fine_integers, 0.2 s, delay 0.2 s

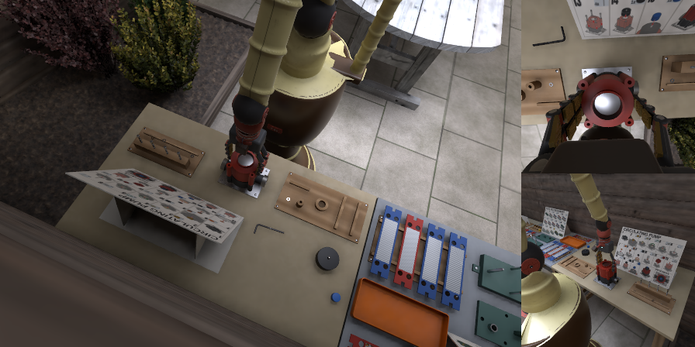R 425 -24 917, 0 0 -100, 0 -100 0, 92. Base. Camera 827 124 1756, -41 -9 -91, -39 92 8
42506,-2449,91683,31375,-55,19,9184,0,0,0

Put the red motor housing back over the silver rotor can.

42529,-2483,91812,31378,-55,17,8381,-3,0,0
